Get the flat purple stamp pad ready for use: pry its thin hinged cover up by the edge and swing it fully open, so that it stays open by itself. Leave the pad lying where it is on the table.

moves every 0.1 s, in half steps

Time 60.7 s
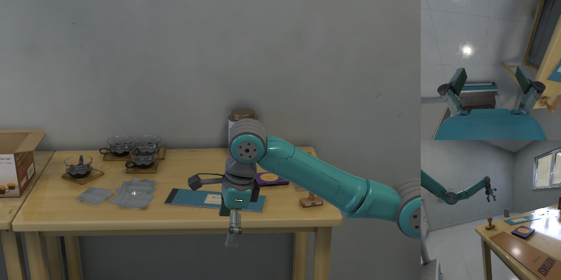C522 R509670541482597513487484598096

R502498500
R507496519497500504500
R517496549495498509500
R527496577494498513500
R533496592494498515500
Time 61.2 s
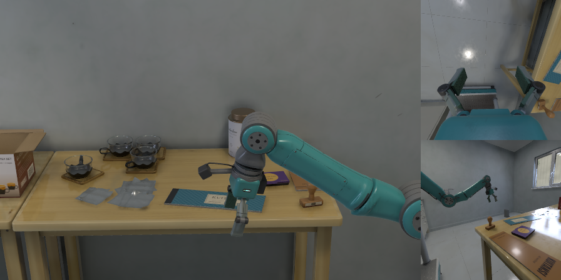C522 R513669554475596509488487598096

R532496596496498514500
R532496598498500512500
R534496598501500508500
R536496598503500505500
R534496598
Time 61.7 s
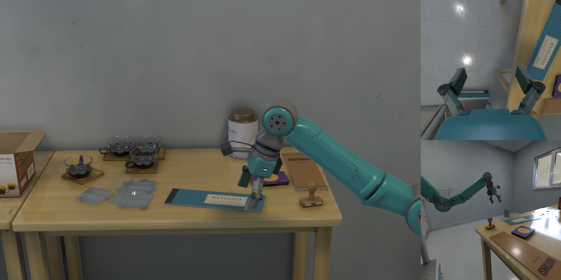C522 R522669581467594509488486598096

R534498598506500499500
R534500598507500497500
R534500596507502497500
R534500598506502499500
R534500598506500499500
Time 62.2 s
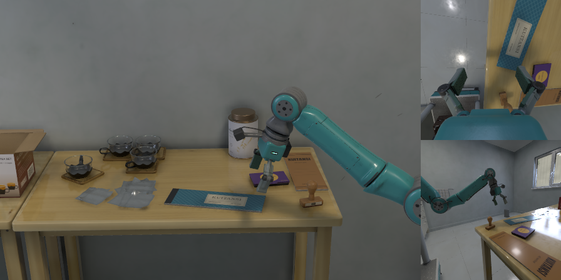C522 R530670608468594513488482598096

R534502598506500499500
R532502596
R532504596
R532506596498500502500
R532512596493498505500
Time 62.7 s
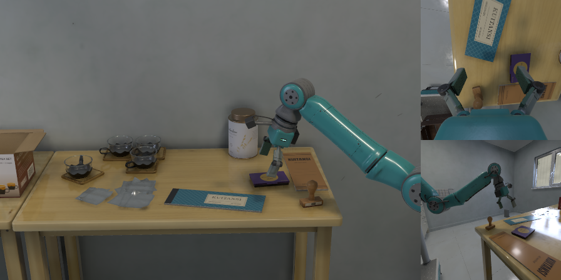C522 R539672635468594513487482598096

R532514596491498507500
R530518594489498506500
R529526591487496506500
R523538586487496506500
R521552578489498504500
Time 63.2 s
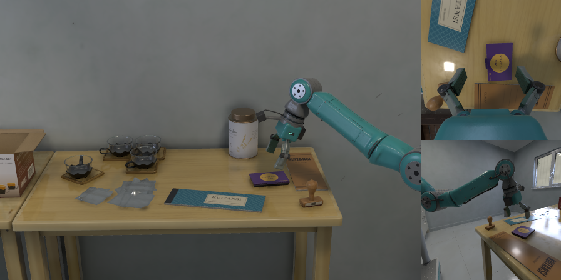C522 R546681661463593501485493599096

R512552554493498503500
R504542525
R499526506
hold
hold
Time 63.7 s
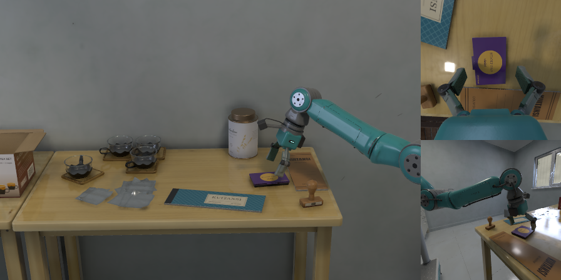C522 R546689666462592499484495599096

hold
R502498498
hold
R502496498
R503494496
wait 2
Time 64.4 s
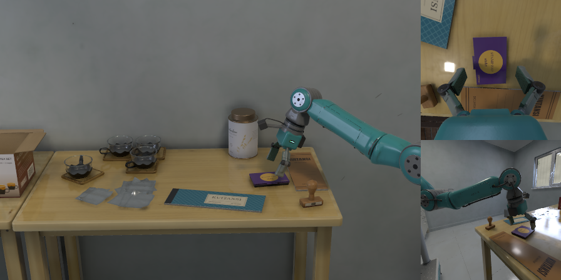C522 R546689666462592499484495599096

R502498498
R495510495500500502500
R487524492
R487530492
R490524497
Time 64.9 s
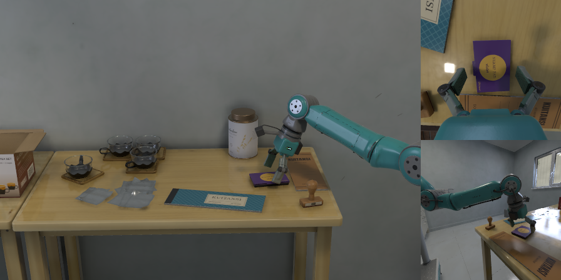C522 R544695665461592499485495599096

R494512497
hold
R502498498
R502498500500500500460
R502498500500500500460
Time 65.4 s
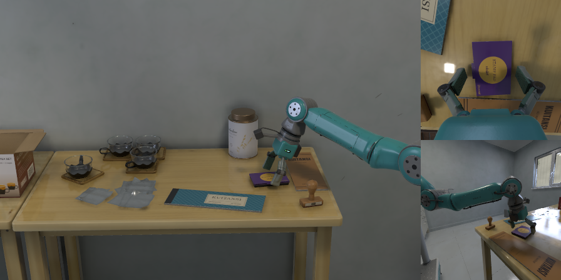C522 R543696665461592499485495599096

R502496498500500500460
hold
R500496498500500500460
R500498498500500500490
R502498498500500500490
R502498498500500500490
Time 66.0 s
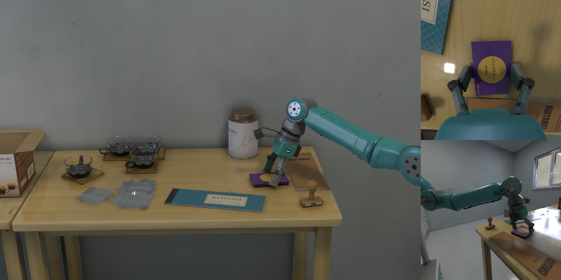C522 R543696665461592499485495599078

hold
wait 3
R502498498496500499500
R502500498492500499500
R503500496490500499500
R503502494490500499500
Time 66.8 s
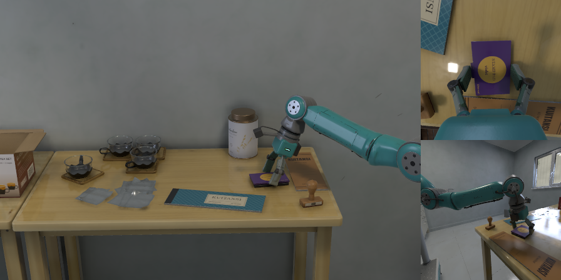C522 R543695665462592494484500599078

R503502492488500498500
R503500492488500498500
R503498494484500498500
R503494494482500497500
R503494496482500497500
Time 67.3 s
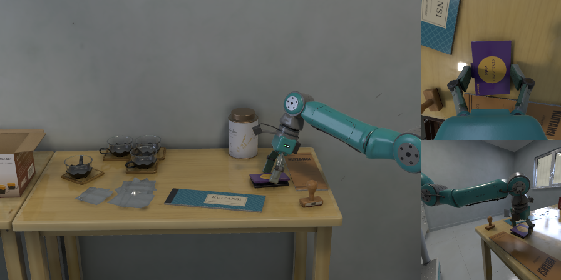C522 R543694664464592483485512598078

R502494498484500498500
hold
hold
hold
R500498498498500500511
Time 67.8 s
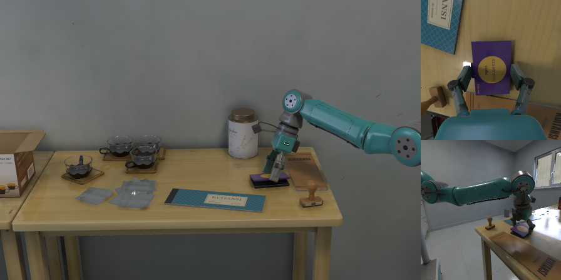C522 R543694664464591479485517597078

hold
hold
hold
R502496500
hold
R502496498508500499500
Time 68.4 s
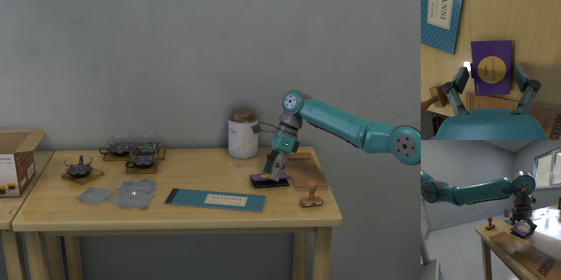C522 R543694664465591478485518597089

R500496498522500499500
R499496496533500499500
R500492498535500497500
R502488500535502497500
R500486498535502499500
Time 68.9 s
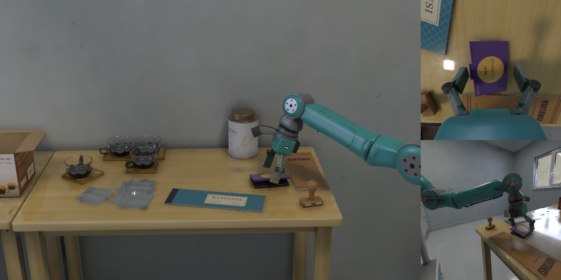C522 R543693664466594504485491598089

R502486498535502499500
R502486498535502497500
R502488500535502497500
R500488498535502497500
R500486498536504499500
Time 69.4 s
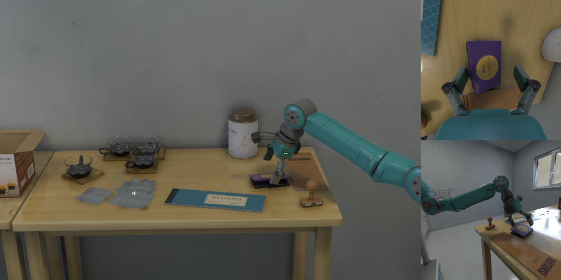C522 R543690664468588534486460591089

R500486498536504499500
R502488498535504499500
R503486496535504499500
R500480498526504500500
R501476504512502500500
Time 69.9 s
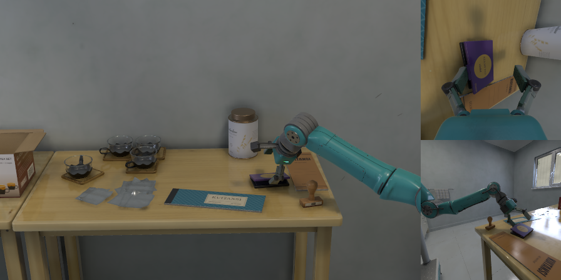C522 R543686663470574561489434575089

R500472510
R500468512
R497464518496500499500
R498464526492500499500
R497466532490500499500
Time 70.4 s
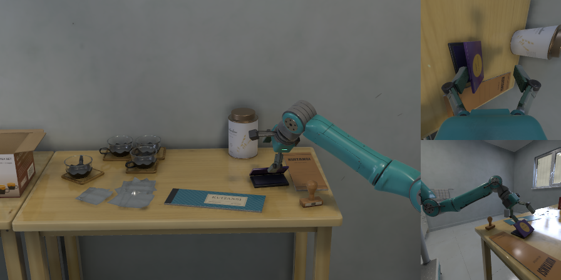C522 R542678668471575560489435575089

R497472536488500498500
R496476540490500499500
R497486546490500499500
R495496546492500499500
R495502546494500499500
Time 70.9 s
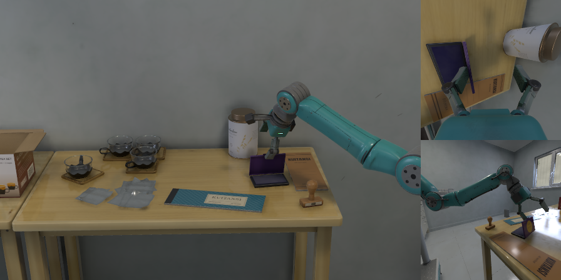C522 R541674680472581552488443581089

R496508540
R497512536
R498516530
R499516522
R500512516
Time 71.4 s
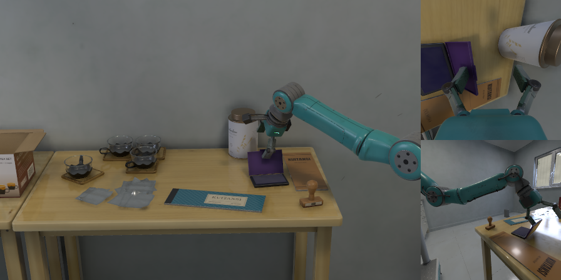C522 R539679689473582551488444582089

R500508512
R501504506
hold
hold
hold
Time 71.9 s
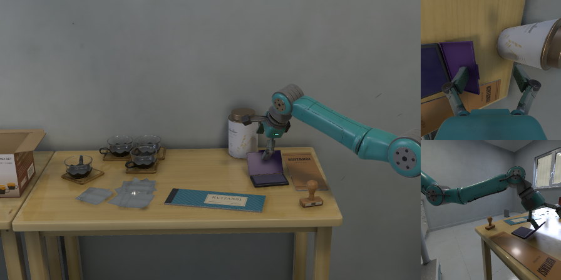C522 R539680691473581551488444582089

R504476476490496500505
R507454453478494499507
R511436437472492498500
R512430431470492498500
R509440441476494498500
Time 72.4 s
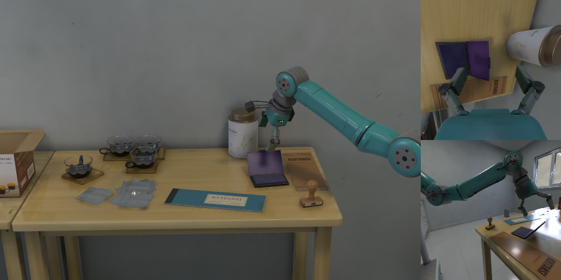C522 R541668679471590534483460590096

R507458456484496500500
R506476477
hold
R500496498
hold
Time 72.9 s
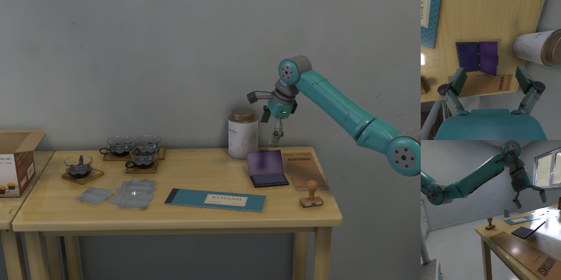C522 R542663674471592527481467592096

hold
hold
hold
hold
hold
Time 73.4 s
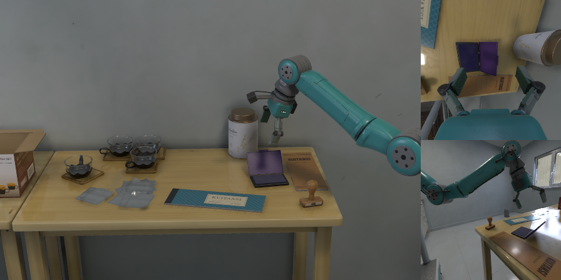C522 R542663673471592527481467592096

hold
hold
hold
hold
hold
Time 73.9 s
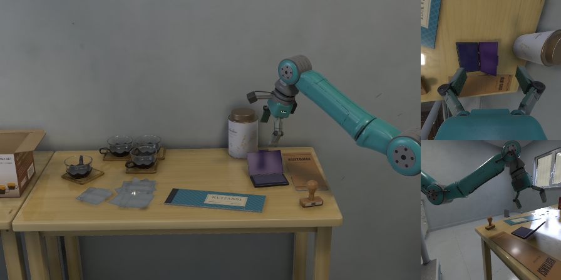C522 R542663674471592527481467592096

done
